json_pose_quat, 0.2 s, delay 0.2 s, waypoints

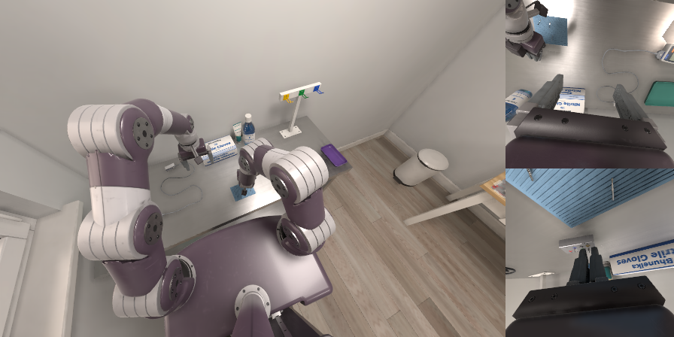R 487 -155 37, 65 -19 -74, 28 96 0, 9. L 463 57 253, 0 0 -100, 0 100 0, 94. Camera 8 -23 857, 50 -18 -85, -33 -94 0
{"right": {"position": [0.487, -0.155, 0.037], "rotation": [0.360, 0.131, 0.923, -0.051], "gripper": 0.009}, "left": {"position": [0.463, 0.057, 0.253], "rotation": [0.001, 0.000, -1.000, -0.001], "gripper": 0.094}}

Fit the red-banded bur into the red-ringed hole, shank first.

{"right": {"position": [0.486, -0.161, 0.048], "rotation": [0.356, 0.130, 0.924, -0.049]}}
